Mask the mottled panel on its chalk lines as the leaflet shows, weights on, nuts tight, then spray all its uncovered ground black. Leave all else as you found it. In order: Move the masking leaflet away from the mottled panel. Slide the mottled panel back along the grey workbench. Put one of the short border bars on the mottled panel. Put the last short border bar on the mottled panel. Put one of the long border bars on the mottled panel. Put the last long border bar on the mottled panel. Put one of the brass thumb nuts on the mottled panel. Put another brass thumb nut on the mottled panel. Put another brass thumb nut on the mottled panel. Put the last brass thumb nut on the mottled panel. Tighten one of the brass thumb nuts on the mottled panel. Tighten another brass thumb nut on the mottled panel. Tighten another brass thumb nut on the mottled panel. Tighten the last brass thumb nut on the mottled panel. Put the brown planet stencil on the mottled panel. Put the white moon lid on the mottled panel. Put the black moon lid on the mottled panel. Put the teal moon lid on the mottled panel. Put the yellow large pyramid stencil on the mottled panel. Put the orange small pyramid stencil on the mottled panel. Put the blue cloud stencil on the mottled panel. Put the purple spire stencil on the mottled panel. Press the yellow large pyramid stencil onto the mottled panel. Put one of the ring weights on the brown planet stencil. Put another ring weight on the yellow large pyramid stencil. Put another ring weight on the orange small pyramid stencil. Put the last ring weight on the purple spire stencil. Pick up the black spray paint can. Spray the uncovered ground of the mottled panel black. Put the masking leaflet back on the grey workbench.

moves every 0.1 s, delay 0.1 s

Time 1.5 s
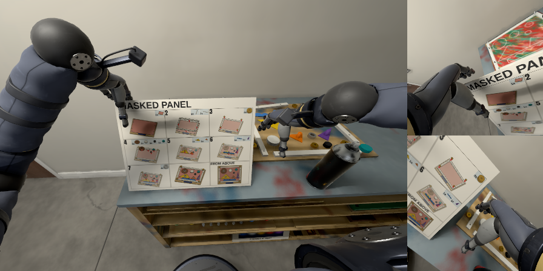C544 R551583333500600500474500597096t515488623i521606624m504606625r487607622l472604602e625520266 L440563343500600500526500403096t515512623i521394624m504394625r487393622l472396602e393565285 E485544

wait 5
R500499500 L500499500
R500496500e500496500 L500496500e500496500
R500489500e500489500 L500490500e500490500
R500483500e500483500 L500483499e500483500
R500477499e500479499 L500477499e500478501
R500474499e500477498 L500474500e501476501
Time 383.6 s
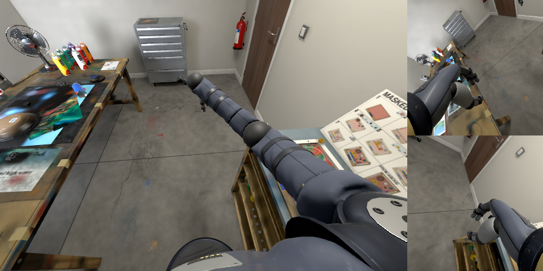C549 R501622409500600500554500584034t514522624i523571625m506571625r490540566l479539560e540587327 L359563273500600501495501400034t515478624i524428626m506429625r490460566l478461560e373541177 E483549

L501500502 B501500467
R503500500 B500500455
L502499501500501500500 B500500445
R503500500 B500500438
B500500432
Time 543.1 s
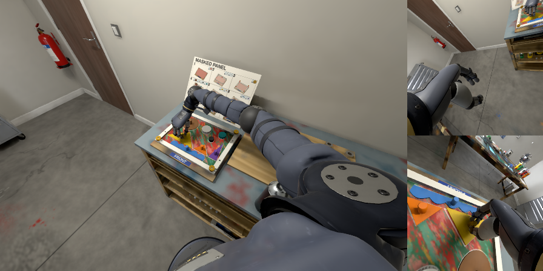C549 R470644378499600500425500434009t515535624i524559626m506559625r490541564l479539558e539582340 L353563240500600500518500402034t515478624i524428626m506429625r490460566l478461560e388541150 E470549

R500499500m500497498l500500498
R500498500t501507498r500500497l500500498
hold
Rm500497499r500501497l501501498
Rl500501498
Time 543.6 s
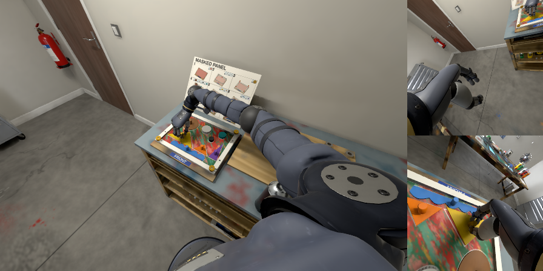C549 R470643378499600500425500434009t515535624i523559625m506559624r490540560l479540555e539582340 L353563240500600500518500402034t515478624i524428626m506429625r490460566l478461560e388541150 E470549

Rr500501498l500501498
Rr500501498l500501498
hold
hold
hold
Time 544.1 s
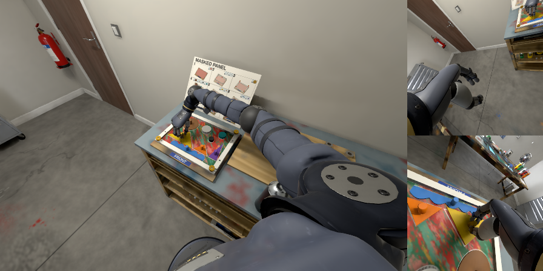C549 R470643378499600500425500434009t515535624i523559625m506559625r490542557l478542552e539582340 L353563240500600500518500402034t515478624i524428626m506429625r490460566l478461560e388541150 E470549

hold
hold
hold
hold
hold
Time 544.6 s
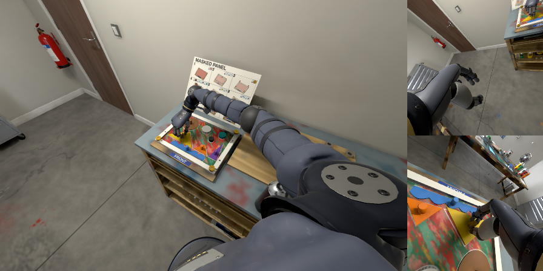C549 R470643378499600500425500434009t515535624i523559625m506559625r490542557l478542552e539582340 L353563240500600500518500402034t515478624i524428626m506429625r490460566l478461560e388541150 E470549

hold
hold
hold
hold
hold
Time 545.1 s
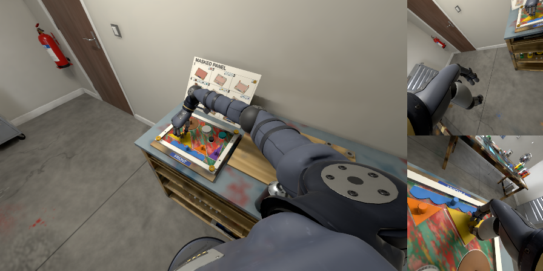C549 R470643378499600500425500434009t515535624i523559625m506559625r490542557l478542552e539582340 L353563240500600500518500402034t515478624i524428626m506429625r490460566l478461560e388541150 E470549

hold
R501499500500498500500
R501500500500497500500
R501502500500497500500
R501503500500497500500
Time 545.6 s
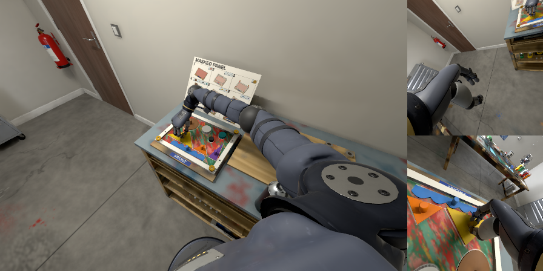C549 R471643378499600500426500433009t515535624i523559625m506559625r490542557l478542552e538582340 L353563240500600500518500402034t515478624i524428626m506429625r490460566l478461560e388541150 E470549

hold
hold
hold
hold
R501501500
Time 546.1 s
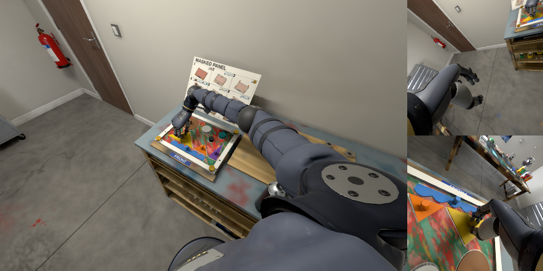C549 R471644378499600500428500431009t515535624i523559625m506559625r490542557l478542552e537582340 L353563240500600500518500402034t515478624i524428626m506429625r490460566l478461560e388541150 E470549

hold
hold
hold
Rt501506498m500498499r500501500
Rt500502500i500498500m500499500
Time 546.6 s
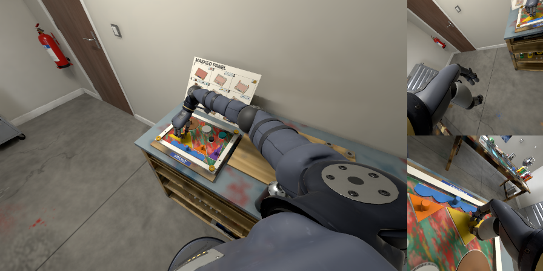C549 R471644378499600500428500431009t515535624i523559625m506559625r490542557l478542552e537582340 L353563240500600500518500402034t515478624i524428626m506429625r490460566l478461560e388541150 E470549

Rt500499500i500501500m500501500r500499500
Rt500498500i500502500m500502500r500499500
Rt500497500i500503500m500503500
R500501501t500496500i500504500m500504500
Rt500493500i500507500m500507500r500500502l500499502
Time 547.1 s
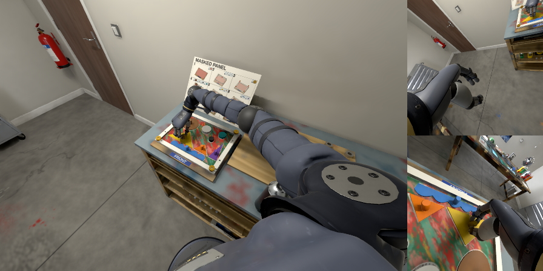C549 R471644378499600500428500431013t515533624i524561625m506561625r490542557l478542552e537582340 L353563240500600500518500402034t515478624i524428626m506429625r490460566l478461560e388541150 E470549

Rt500494500m500506500r500500504l500498504
Rt500495500i500504500r500499503l500499503
Rm500502500r500497504l501498503
Ri500501500r500498504l501498503
Rr500499503
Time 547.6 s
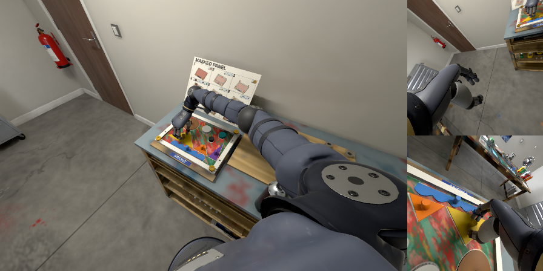C549 R471644378499600500428500431028t515525624i524568625m506568625r490540561l478540555e537582340 L353563240500600500518500402034t515478624i524428626m506429625r490460566l478461560e388541150 E470549

Rl500500502
Rr500501501
Rr500501501
Rr500501501l500501501
Rr500500501
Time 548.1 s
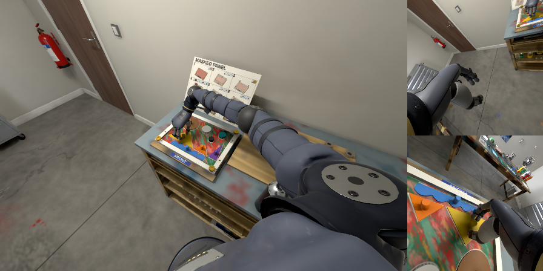C549 R471644378499600500428500431029t515525624i524569625m506569625r490540565l479538558e537582340 L353563240500600500518500402034t515478624i524428626m506429625r490460566l478461560e388541150 E470549

hold
hold
hold
hold
hold
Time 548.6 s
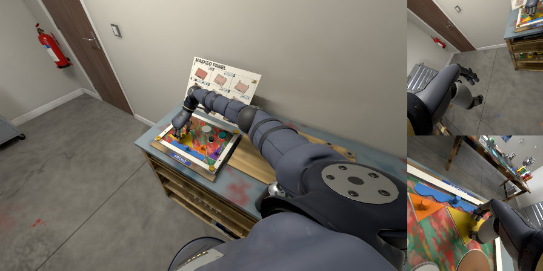C549 R471644378499600500428500431029t515525624i524569625m506569625r490540566l479539559e537582340 L353563240500600500518500402034t515478624i524428626m506429625r490460566l478461560e388541150 E470549

hold
hold
hold
hold
hold
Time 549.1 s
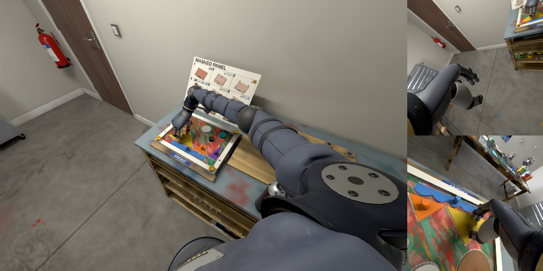C549 R471644378499600500428500431029t515525624i524569625m506569625r490540566l479539559e537582340 L353563240500600500518500402034t515478624i524428626m506429625r490460566l478461560e388541150 E470549

hold
hold
hold
hold
hold
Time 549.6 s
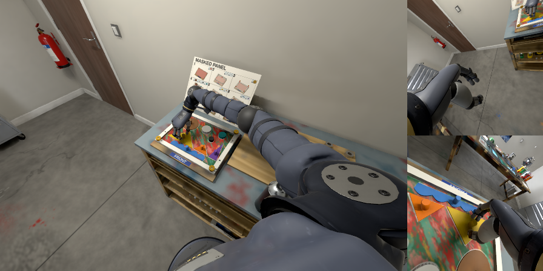C549 R471644378499600500428500431029t515525624i524569625m506569625r490540566l479539559e537582340 L353563240500600500518500402034t515478624i524428626m506429625r490460566l478461560e388541150 E470549

hold
hold
hold
hold
hold
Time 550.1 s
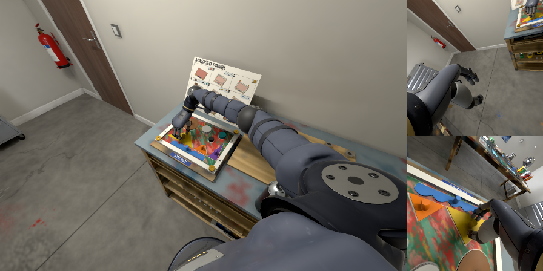C549 R471644378499600500428500431029t515525624i524569625m506569625r490540566l479539559e537582340 L353563240500600500518500402034t515478624i524428626m506429625r490460566l478461560e388541150 E470549

hold
hold
hold
hold
hold
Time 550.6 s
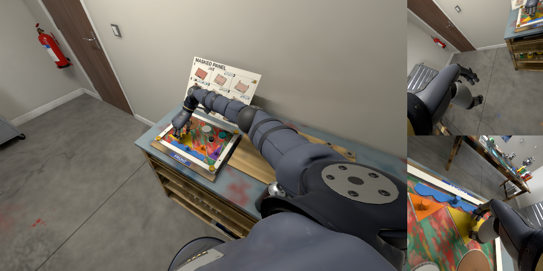C549 R471644378499600500428500431029t515525624i524569625m506569625r490540566l479539559e537582340 L353563240500600500518500402034t515478624i524428626m506429625r490460566l478461560e388541150 E470549

hold
hold
hold
hold
hold
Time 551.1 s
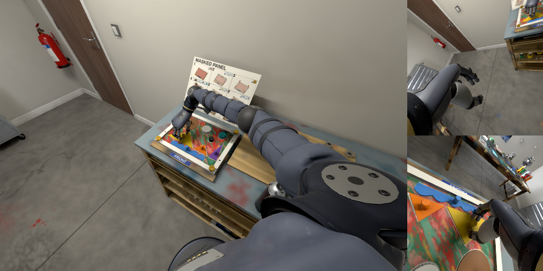C549 R471644378499600500428500431029t515525624i524569625m506569625r490540566l479539559e537582340 L353563240500600500518500402034t515478624i524428626m506429625r490460566l478461560e388541150 E470549

hold
hold
hold
hold
hold
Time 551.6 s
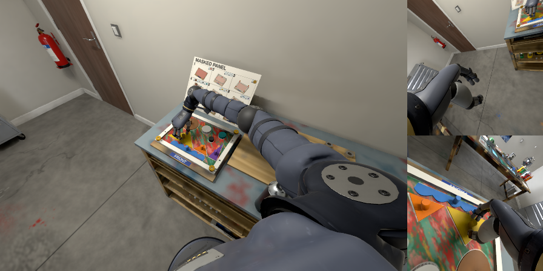C549 R471644378499600500428500431029t515525624i524569625m506569625r490540566l479539559e537582340 L353563240500600500518500402034t515478624i524428626m506429625r490460566l478461560e388541150 E470549

hold
hold
hold
hold
hold
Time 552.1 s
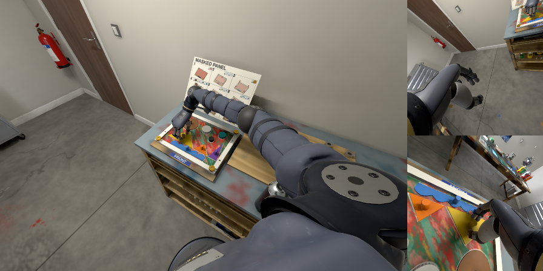C549 R471644378499600500428500431029t515525624i524569625m506569625r490540566l479539559e537582340 L353563240500600500518500402034t515478624i524428626m506429625r490460566l478461560e388541150 E470549

hold
hold
hold
hold
hold
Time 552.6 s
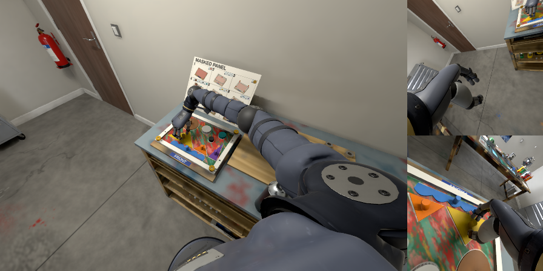C549 R471644378499600500428500431029t515525624i524569625m506569625r490540566l479539559e537582340 L353563240500600500518500402034t515478624i524428626m506429625r490460566l478461560e388541150 E470549

hold
hold
hold
hold
hold
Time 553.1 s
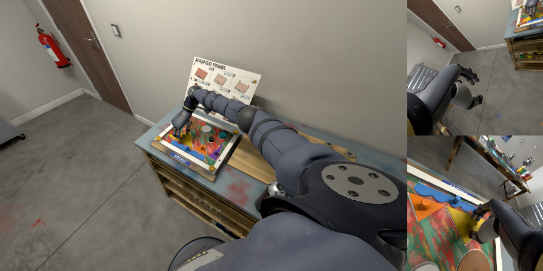C549 R471644378499600500428500431029t515525624i524569625m506569625r490540566l479539559e537582340 L353563240500600500518500402034t515478624i524428626m506429625r490460566l478461560e388541150 E470549

hold
hold
hold
hold
hold
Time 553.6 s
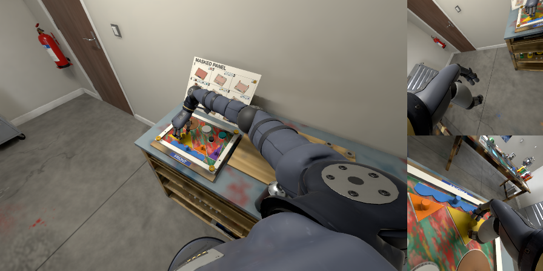C549 R471644378499600500428500431029t515525624i524569625m506569625r490540566l479539559e537582340 L353563240500600500518500402034t515478624i524428626m506429625r490460566l478461560e388541150 E470549

hold
hold
hold
hold
hold
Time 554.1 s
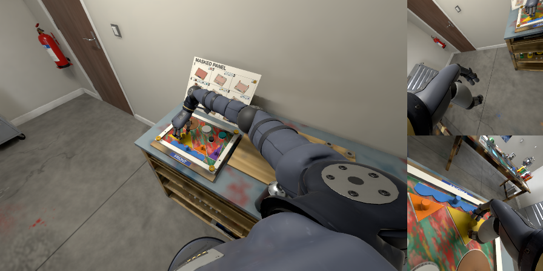C549 R471644378499600500428500431029t515525624i524569625m506569625r490540566l479539559e537582340 L353563240500600500518500402034t515478624i524428626m506429625r490460566l478461560e388541150 E470549

hold
hold
hold
hold
hold
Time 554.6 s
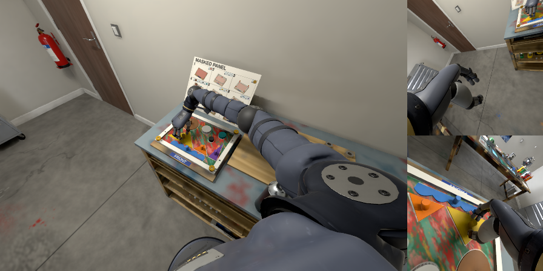C549 R471644378499600500428500431029t515525624i524569625m506569625r490540566l479539559e537582340 L353563240500600500518500402034t515478624i524428626m506429625r490460566l478461560e388541150 E470549

hold
hold
hold
hold
hold
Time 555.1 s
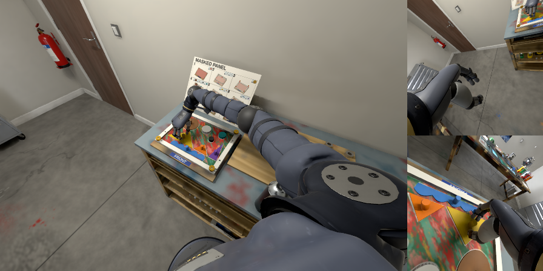C549 R471644378499600500428500431029t515525624i524569625m506569625r490540566l479539559e537582340 L353563240500600500518500402034t515478624i524428626m506429625r490460566l478461560e388541150 E470549

hold
hold
hold
hold
hold
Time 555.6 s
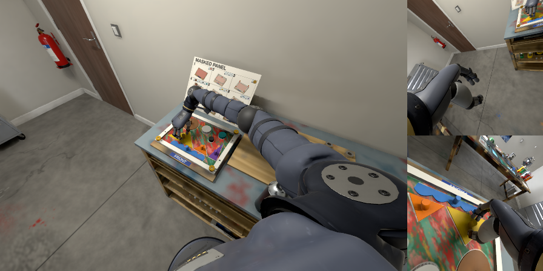C549 R471644378499600500428500431029t515525624i524569625m506569625r490540566l479539559e537582340 L353563240500600500518500402034t515478624i524428626m506429625r490460566l478461560e388541150 E470549

hold
hold
hold
hold
hold
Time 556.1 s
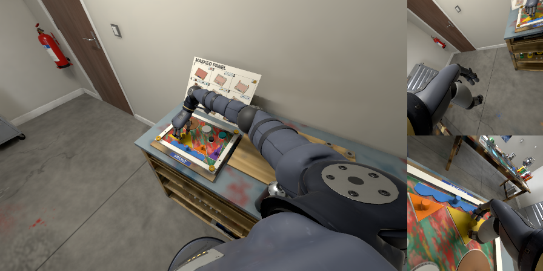C549 R471644378499600500428500431029t515525624i524569625m506569625r490540566l479539559e537582340 L353563240500600500518500402034t515478624i524428626m506429625r490460566l478461560e388541150 E470549

hold
hold
hold
hold
hold
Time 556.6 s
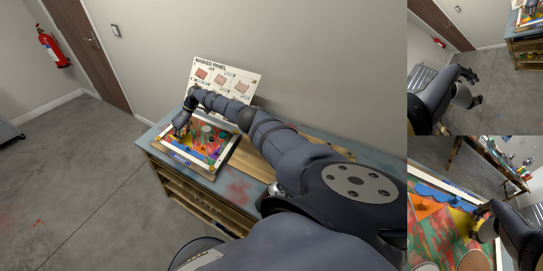C549 R471644378499600500428500431029t515525624i524569625m506569625r490540566l479539559e537582340 L353563240500600500518500402034t515478624i524428626m506429625r490460566l478461560e388541150 E470549

hold
hold
R500488499
R502475499t500495500i500505500m500505500e512489505
R514466495500499500500t500492500i500508500m500508500e527486507
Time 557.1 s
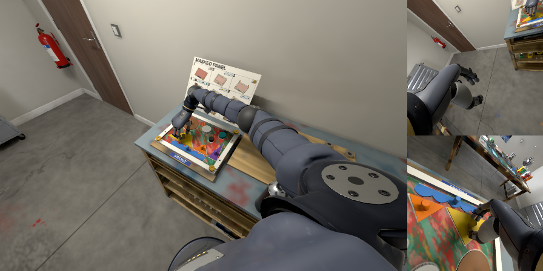C549 R471642378499600500428500431029t515525624i524569625m506569625r490540566l479539559e538581340 L353563240500600500518500402034t515478624i524428626m506429625r490460566l478461560e388541150 E470549

R528465489
R542474484499498500500i500503500
R553486480499497500500t500499500
R558495478499497500500
R559499477499496500500
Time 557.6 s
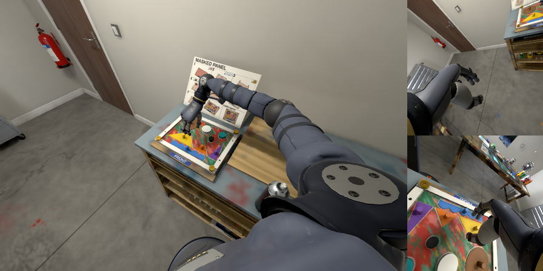C549 R488628372499600501430500429044t515517624i524576625m506576625r490540566l479539559e561577341 L353563240501600500518500402034t515478624i524428626m506429625r490460566l478461560e388541150 E470549

R559501477499496500500e555488480
R559500477499497500500e552485477
R559500477499497499500e549483474
R559501477500496499500
R559501478499496500500
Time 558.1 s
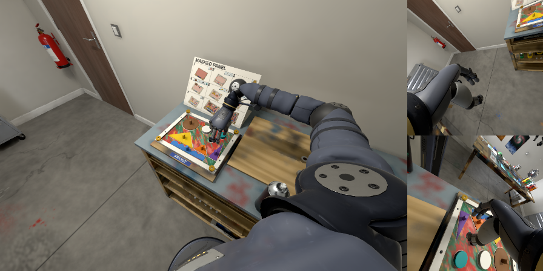C549 R520627359500600500434500424044t515517624i524576625m506576625r490540566l479539559e591570329 L353563240500600500518500402034t515478624i524428626m506429625r490460566l478461560e388541150 E470549

R559500478499497500500
R559500477499497500500
R558500477499497500500
R558500478500497499500
R558500478500496499500
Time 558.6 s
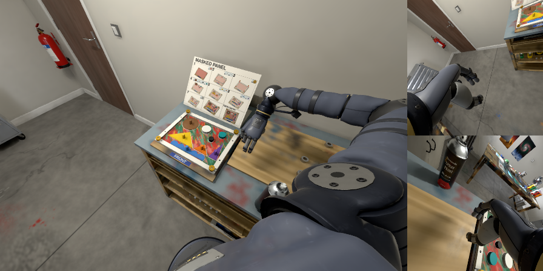C549 R552627347499600500439500421044t515517624i524576625m506576625r490540566l479539559e611555312 L353563240500600500518500402034t515478624i524428626m506429625r490460566l478461560e388541150 E470549

R558501477499496500500
R558501478499497500500
R558501478500497499500
R557502478500497499500
R553509479499497500500
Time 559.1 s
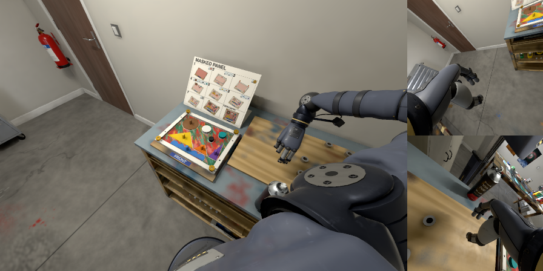C549 R584628335500600500444500417044t515517624i524576625m506576625r490540566l479539559e618537297 L353563240500600500518500402034t515478624i524428626m506429625r490460566l478461560e388541150 E470549

R547516482499497500500
R531519489
R515518495500499499500
R505512498
hold
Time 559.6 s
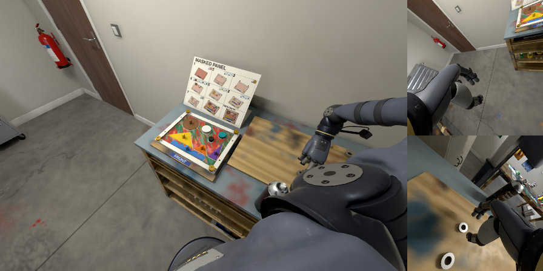C549 R605635327500600500448500415044t515517624i524576625m506576625r490540566l479539559e619534294 L353563240500600500518500402034t515478624i524428626m506429625r490460566l478461560e388541150 E470549

hold
hold
R500500500
hold
hold
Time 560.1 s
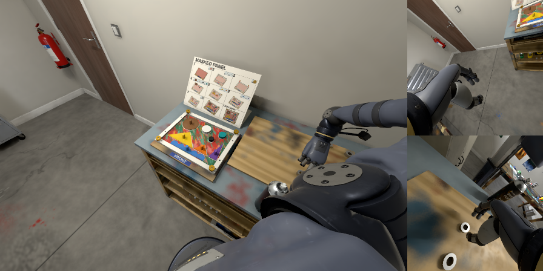C549 R605636327500600500448500415044t515517624i524576625m506576625r490540566l479539559e619534295 L353563240500600500518500402034t515478624i524428626m506429625r490460566l478461560e388541150 E470549

hold
hold
R500509499
R500518499
R500522500
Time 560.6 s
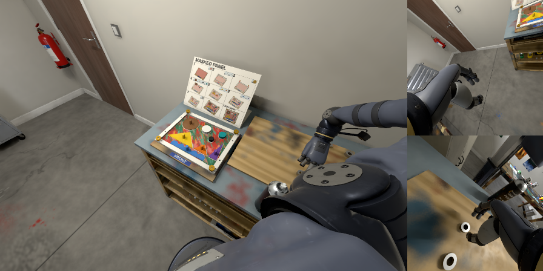C549 R605638327500600500448500415044t515517624i524576625m506576625r490540566l479539559e619535296 L353563240500600500518500402034t515478624i524428626m506429625r490460566l478461560e388541150 E470549

R499521500t500503500i500498500m500497500
R500518500t500505500m500499500
R500512499t500502500i500498500m500498500
R500506499t500503500i500498500
R500502500t500499500i500499500
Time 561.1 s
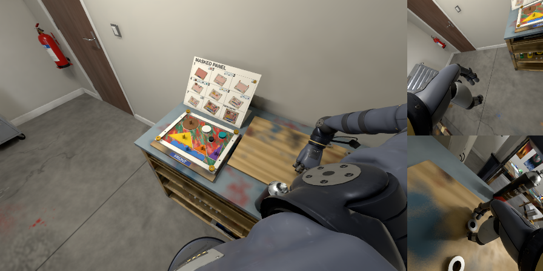C549 R605648327500600500448500415039t515521624i524574625m506575625r490540566l479539559e618541300 L353563240500600500518500402034t515478624i524428626m506429625r490460566l478461560e388541150 E470549

hold
Rt500503500i500496500m500497501
Rt500505500m500496501
Ri500495500m500496500
Rt500504500i500495500m500494500
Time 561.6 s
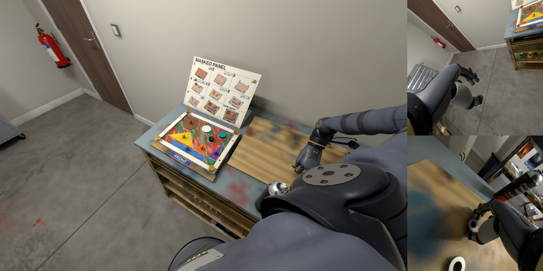C549 R605649327500600500448500415033t515523624i524570625m506572626r490540566l479539559e618541300 L353563240500600500518500402034t515478624i524428626m506429625r490460566l478461560e388541150 E470549

Rt500504500i500495500m500495500
Rt500501500i500495500m500495500
Ri500499500m500499500
Rt500506499i500498499m500498499
Rt501512497i499497498m500497498r500500497l500500497
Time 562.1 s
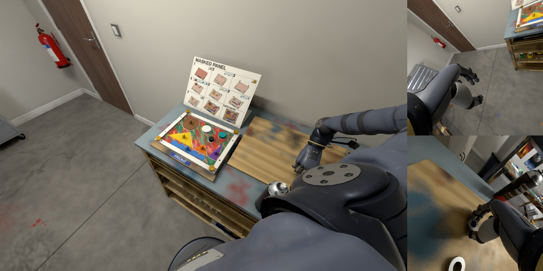C549 R605649327500600500448500415026t515524625i524566626m506566626r490540566l479539559e618541300 L353563240500600500518500402034t515478624i524428626m506429625r490460566l478461560e388541150 E470549

Ri499496499m500496498l501500497
Ri499495499m500495498r500500497
Ri499494499m500494498r500500497l501501498
Rl500500498
Rr500500497l500500498
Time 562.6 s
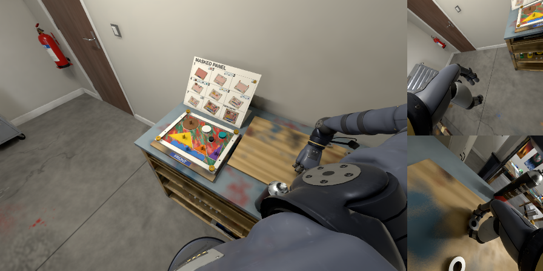C549 R605649327500600500448500415024t515527624i524566625m506567625r491540562l479540556e618541300 L353563240500600500518500402034t515478624i524428626m506429625r490460566l478461560e388541150 E470549

Rt501510498r500500497l500500498
hold
Rr499501498l500501498
hold
R499499499
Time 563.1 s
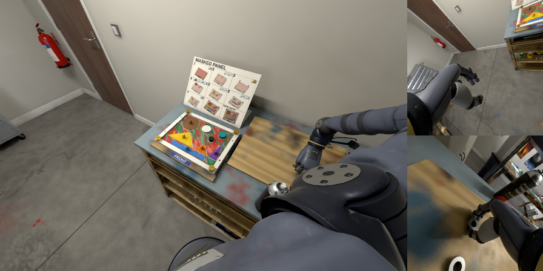C549 R605649327500600500448500415024t515526624i524566625m506566625r490540558l479540553e618541300 L353563240500600500518500402034t515478624i524428626m506429625r490460566l478461560e388541150 E470549

Rr500501499l500501499
R500499500
hold
Rr500502499
hold
